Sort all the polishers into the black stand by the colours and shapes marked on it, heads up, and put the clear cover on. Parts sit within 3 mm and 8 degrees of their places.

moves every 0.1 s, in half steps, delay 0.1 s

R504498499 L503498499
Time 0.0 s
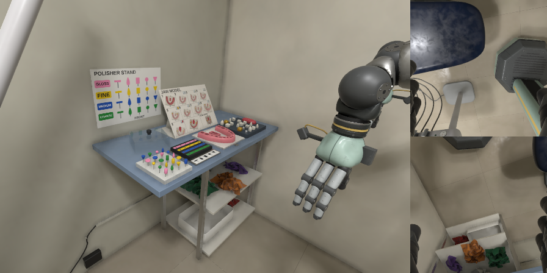C523 R646557419500600501417500444126t500425645i523574647m500574647r477574647e722499406 L574573346499600501583500555126t500576645i523426647m500426647r477426647e622507288

Ri500503499r500503499
Ri500511495r500511495
R503500499i500517491r500517491
Ri500521487r500521487
Ri500517489r500517489
Ri500512492r500512492
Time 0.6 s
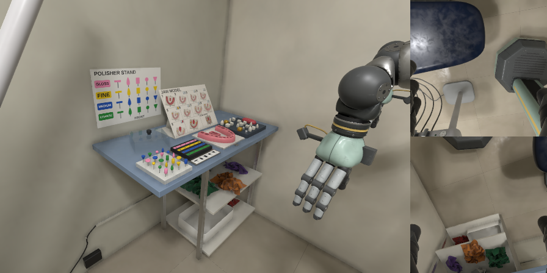C523 R646557419500600501417500445126t500425645i523592637m500574647r477592637e722499406 L574573346499600500583500555126t500576645i523426647m500426647r477426647e622507288

Ri500508494r500508494
hold
hold
R504496499 L504494499
R504488499e498490499 L504488499e497490501
R503478499e497478501 L504478501e496478501
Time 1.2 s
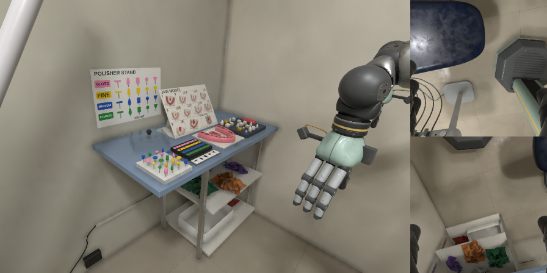C523 R646557419500600501417500445126t500424645i523603629m500574647r477603629e722499406 L574573346499600500583500555126t500576645i523426647m500426647r477426647e623507288

R503468499e497468503 L502466501e496468501
R504460499e496462499 L503458499e499462502
R504450501e495460490 L503450499e503456505
R503444499e493458483 L504444499e504452508
R503450499e494458492 L504450499e501454504
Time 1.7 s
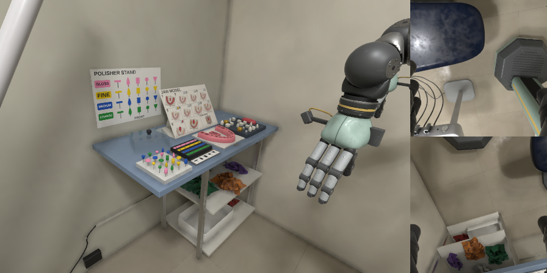C523 R646546420500600501417500445126t500424645i523603629m500574647r477603629e722490405 L574562346499600500583500555126t500576645i523426647m500426647r477426647e623498289

R504454499e497458497 L503454499e499456502
R504456501e499458497 L503456499e497458501
R503456499e499458497 L502456501e497458501
R503458499e499458504 L502458501e496458499
R504458499e498458506 L504458499e496458499
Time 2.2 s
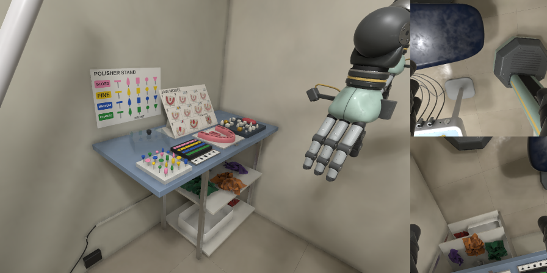C523 R646534419500600501417500445126t500424645i523603629m500574647r477603629e722478403 L574550346499600500583500555126t500576645i523426647m500426647r477426647e624486289

R504456499e497458501 L504456499e498458499
R504454499e496458499 L504452499e499456502
R504456499e496460499 L503454499e499458502
R503456499e497458497 L503454499e499458502
R503456499e496458499 L503456499e497458501
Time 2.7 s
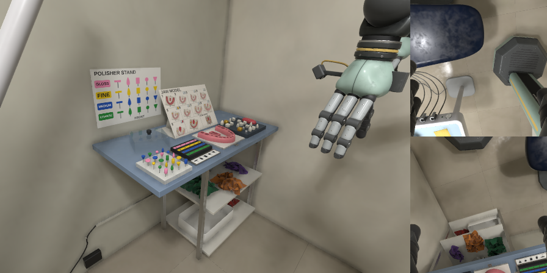C523 R646522419500600501417500444126t500424645i523603629m500574647r477603629e722466404 L574538346499600501583500555126t500576645i523426647m500426647r477426647e624474289

R504456499e496458499 L504454499e497458501
R504458499e497458501 L504456499e497458501
R504456499e498458499 L504456499e499458502
R504456499e496460499 L503456499e497458501
R504456499e496460501 L503456499e497458501
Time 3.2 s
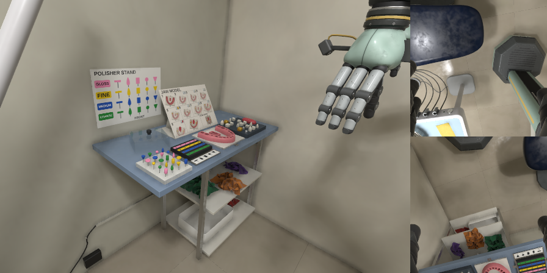C523 R646511419500600501417500445126t500424645i523603629m500574647r477603629e722455404 L574526346499600500583500555126t500576645i523426647m500426647r477426647e624462289

R503460499e498460506 L504460499e496460499
R503468499e500460515 L504466499e491464495
R504478499e500470515 L504476501e490474497
R504488499e498486506 L504488501
hold
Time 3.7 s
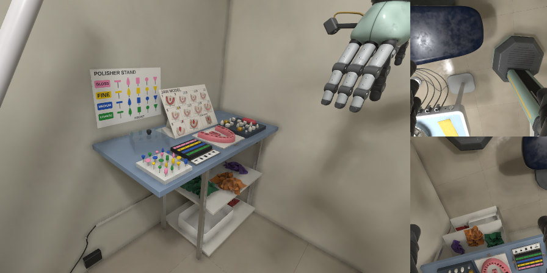C523 R646502419500600501417500445126t500424645i523603629m500574647r477603629e722444406 L574518346499600501583500555126t500576645i523426647m500426647r477426647e622453288

L503496499
hold
hold
hold
B502500501
B506501504
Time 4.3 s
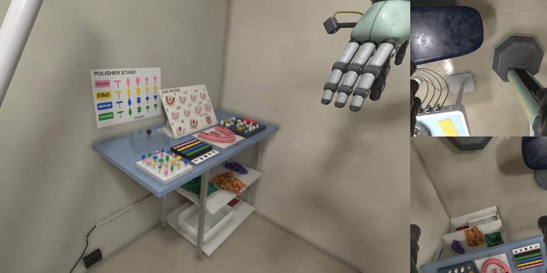C523 R646502419500600501417500445126t500424645i523603629m500574647r477603629e722444406 L574518346499600500583500555126t500576645i523426647m500426647r477426647e622452288

B512503509
B518504513
B524506517
L499500502 B530507521
B535509525
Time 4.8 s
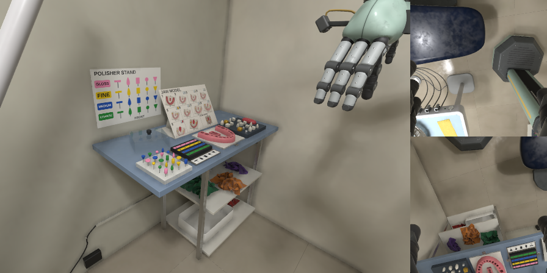C523 R638502422500600501419500441126t500424645i523603629m500574647r477603629e714444412 L569518346499600501581500558126t500576645i523426647m500426647r477426647e619452290

B539510528
B544511532
B548512535
B553513538
B556514540
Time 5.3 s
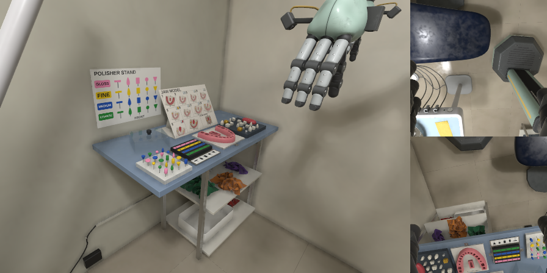C523 R612502428500600501426500433126t500424645i523603629m500574647r477603629e689444426 L552518345499600500574500567126t500576645i523426647m500426647r477426647e608452295

B557515541
B560516543
B561516544
B563516546
B562516545
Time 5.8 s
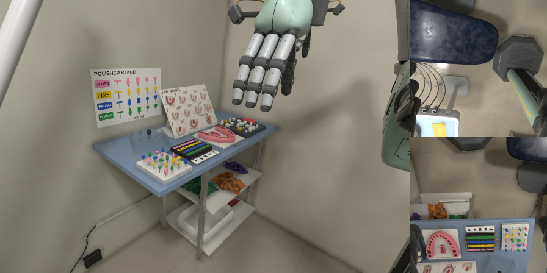C523 R575502431500600501437500422126t500424645i523603629m500574647r477603629e651444442 L528518340499600500563500578126t500576645i523426647m500426647r477426647e592452299

B563516545
B561516544
B560516544
B558515542
B557514541
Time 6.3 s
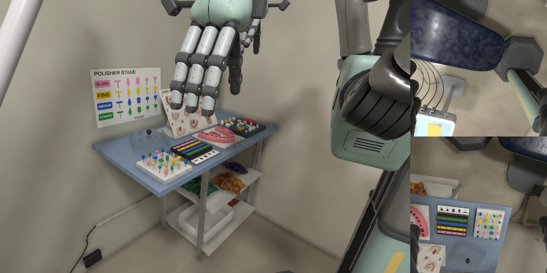C523 R535502429500600501451500413126t500424645i523603629m500574647r477603629e610444452 L505518331499600500549500587126t500576645i523426647m500426647r477426647e575452301

B552513538
R505498504 B548513535
B545511532
B541510529
B536509526
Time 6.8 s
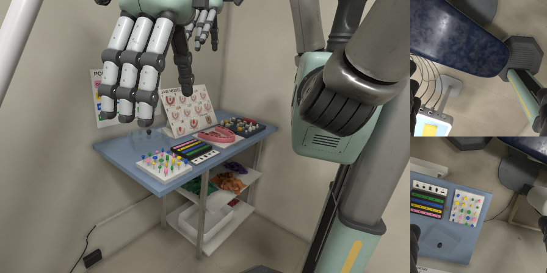C523 R503502421499600501464501407126t500424645i523603629m500574647r477603629e574444455 L487518320499600500536500593126t500576645i523426647m500426647r477426647e560452300

B531507522
B525505518
B519504514
B513504510
B507502505
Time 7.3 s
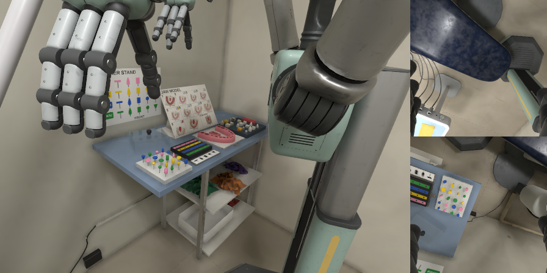C523 R485502415500600501471501404126t500424645i523603629m500574647r477603629e553444454 L477518313499600500529500596126t500576645i523426647m500426647r477426647e552452299

hold
hold
hold
hold
hold
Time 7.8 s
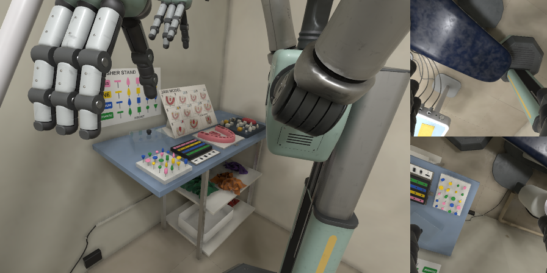C523 R484502414499600501472500404126t500424645i523603629m500574647r477603629e551444454 L477518312499600500528500596126t500576645i523426647m500426647r477426647e551452299

hold
hold
hold
hold
hold
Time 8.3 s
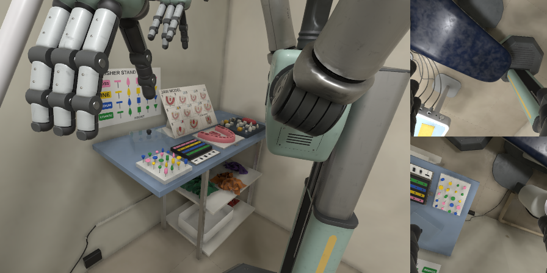C523 R484502414499600501472501404126t500424645i523603629m500574647r477603629e551444454 L476518312499600500528500596126t500576645i523426647m500426647r477426647e551452299

R500524521500490500500t500503500m500497500e494500532
R496550539500478500500t500507500m500494500e485504567
R495568555498470499500t500509500m500491500
R493578563498464499500t500510500m500490500
R493584563500462500500t500510500m500489500
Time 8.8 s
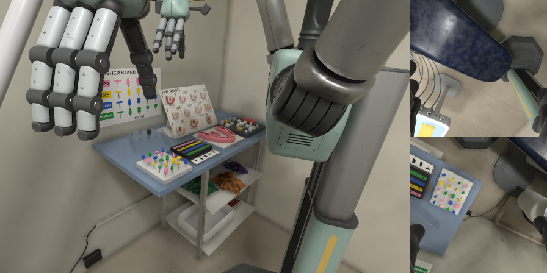C523 R483511421500600501486501401119t500431645i523603629m500567647r477603629e548445466 L476518312499600500528500596126t500576645i523426647m500426647r477426647e551452299

R493584561499462502500t500508500m500489500
R496582560499462502500t500506499m500489499
R495582561500464500500t500506499m500489499
R494584565500464500500t500506500m500489500
R493582563500462500500t500507500m500495500
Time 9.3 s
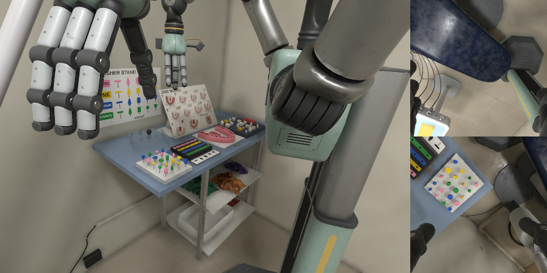C523 R479537439500600500525500403088t500443645i523603629m500549646r477603629e541453487 L477518312499600500528500596126t500576645i523426647m500426647r477426647e551452299

R493580563499462502500t500508500m500495500
R492584565499462502500t500509500e485526535
R493584563500464500500t500499500m500496500e477534539
R493580561500464500500t500507500i500498502m500483499r500498502e469552551
R493580561500464500500t500500499i500499500m500500501r500499500e467562557
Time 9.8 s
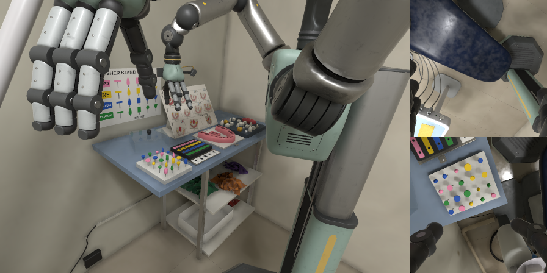C523 R476557454500600500554500416074t500450645i523603629m500543646r477603629e536459495 L476518312499600500528500596126t500576645i523426647m500426647r477426647e551452299

R494576557500466500500t500504499m500503500e471566558
R497560547500474500500t500501500i500501499m500505500r500501499e477558545
R500542534499482502500t500503500i500504496m500504500r500504496e487538527
R501520517499490502500i500504496r500504496e494516511
Ri500504496r500504496e496504501
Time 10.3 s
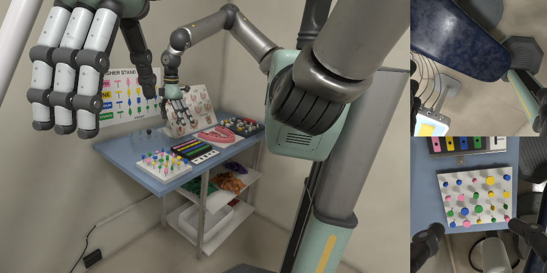C523 R474576468500600499575499434070t500454645i523600632m500541647r477599632e530474509 L476518313499600500528500596126t500576645i523426647m500426647r477426647e551452299

Ri500502498r500502498
hold
hold
hold
Ri500502498r500502498
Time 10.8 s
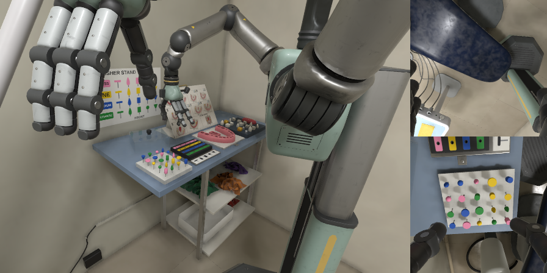C523 R474576468500600500576500435070t500455645i523598633m500543647r477598633e530474509 L476518312499600500528500596126t500576645i523426647m500426647r477426647e551452299

R504496501
hold
R504498501i500505495r500505495
hold
hold
R505518497500512500500t500503500m500497500
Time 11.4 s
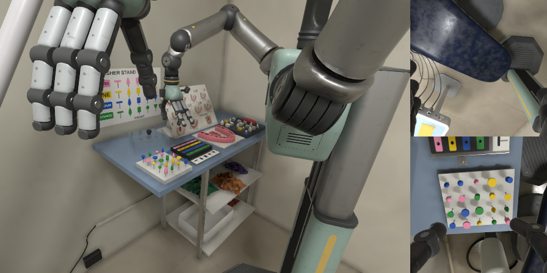C523 R474576468500600500576500435070t500455645i523597634m500543647r477597634e530474509 L476518312499600500528500596126t500576645i523426647m500426647r477426647e551452299

R507538492498522499500t500507500m500493500
R508554488497530497500t500510500m500490500
R507560485495534496500t500512500m500489500
R507562485494536498500t500512500m500488500
R509562486494538498500t500512500m500488500
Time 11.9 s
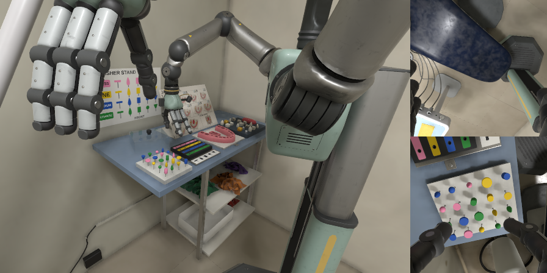C523 R475587466502600497560497420053t500463645i523598634m500534647r477598634e525482510 L476518312499600500528500596126t500576645i523426647m500426647r477426647e551452299

R511564487496538499500t500512500m500493500
R509564484496536499500t500505500m500494500e480544504
R509562484494534498500t500505500m500496500e480544502
R508556488494534498500t500503499m500494498
R507544492496528499500t500508498i500502498m500487496r500502498
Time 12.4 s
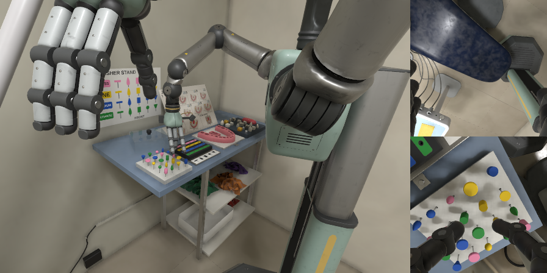C523 R476604461502600492530492405029t500475645i523598633m500522647r477598634e520494513 L476518312499600500528500596126t500576645i523426647m500426647r477426647e551452299

R506530494498518499500t500502500i500505496m500499500r500505496
R504514495t500503499i500504496m500496499r500504496
R503504499500502500500t500499501i500504497m500506502r500504497
Ri500504496r500504496
hold
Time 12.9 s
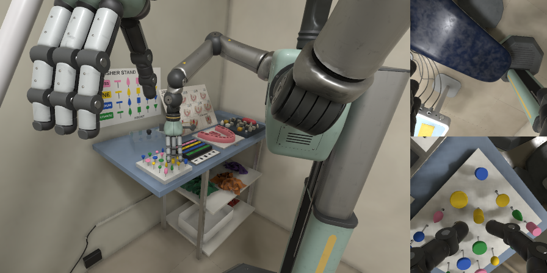C523 R477611459502599490515490402018t500480644i523599633m500516645r477599633e518500513 L476518312499600500528500596126t500576645i523426647m500426647r477426647e551452299

R502502501
R503514499
R503528497
R503530497
R502524501
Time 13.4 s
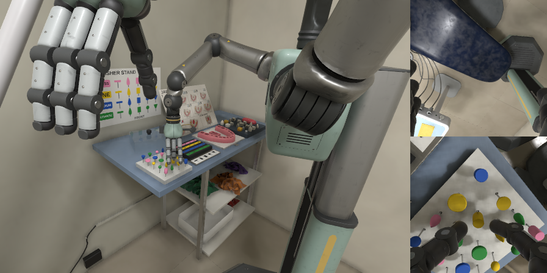C523 R477615459502599490515490402023t500479645i523603629m500520647r477603629e517502513 L476518312499600500528500596126t500576645i523426647m500426647r477426647e551452299

R501512503
R502502501
hold
hold
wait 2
Rt500504500m500497500
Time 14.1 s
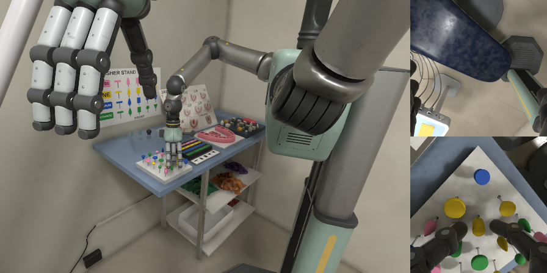C523 R477618459502599490515490402023t500479645i523603629m500520647r477603629e516505512 L476518312499600500528500596126t500576645i523426647m500426647r477426647e551452299

Rt500505500m500495500
Rt500505500
Rt500505500m500495500
Rt500505500m500495500
Rt500505500m500495500
Rt500501499m500498499
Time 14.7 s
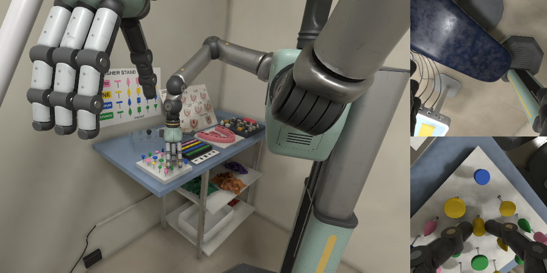C523 R477618459502599490515490402011t500485645i523603629m500514647r477603629e516505512 L476518312499600500528500596126t500576645i523426647m500426647r477426647e551452299

Rt500503498i500497503m500493497r500497503
Rt500505498i500495504m500491496r500495504
Ri500494505r500494505
R502484501i500494505r500494505
R502458501i500494505r500494505e510470501
